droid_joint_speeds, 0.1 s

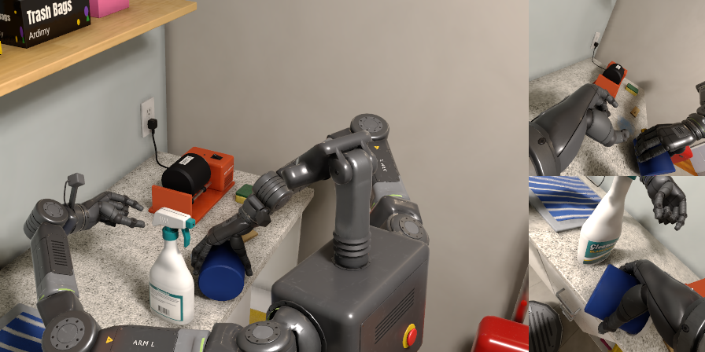R joints 121 46 -108 132 77 -47 58, 384 -53 940, -10 14 -98, 79 62 0, 96, tips 15 -15 122, 21 106 124, 4 104 125, -12 104 122, -28 105 101. L joints 86 30 -62 65 134 -68 11, 562 36 1053, -58 -71 -41, -77 64 -1, 33, tips 15 -14 124, 15 -79 125, 7 -44 74, -10 -40 66, -21 -39 60. Torso joints 217. Base. Camera -387 833 1831, 53 -70 -48, -78 -62 5

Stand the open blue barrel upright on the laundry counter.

[0.00, 0.00, 0.00, 0.00, 0.00, 0.00, 0.00, 0.07, 0.000, 0.000, 0.000, 0.001, 0.062, -0.027, 0.000, -0.047, -0.008, 0.000, 0.036, 0.002, 0.000, 0.000, 0.000, 0.00, 0.00, 0.00, 0.00, 0.00, 0.00, 0.00, 0.66, 0.000, 0.000, 0.000, 0.000, 0.000, 0.000, 0.000, 0.000, 0.000, 0.000, 0.000, 0.000, 0.000, 0.000, 0.000, 0.000, 0.000, 0.000, 0.00]
